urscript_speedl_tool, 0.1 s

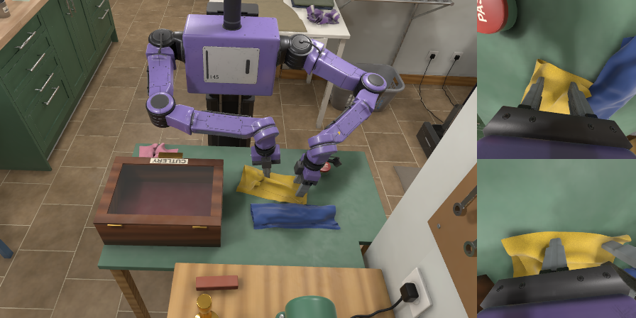R 137 912 776, 14 99 0, 99 -14 0, 0. L 247 914 719, -17 98 0, 1 0 -100, 48. Base. Camera 931, 3 73 68, 100 -4 0

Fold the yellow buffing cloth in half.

speedl(in_tool([-0.070, -0.005, 0.011, 0.00, 0.00, 0.00]), a=5) # right
rq_move(255) # right
speedl(in_tool([0.000, 0.000, 0.005, 0.00, 0.00, 0.00]), a=5) # left
rq_move(117) # left
set_base([0.000, 0.000, 0.00])
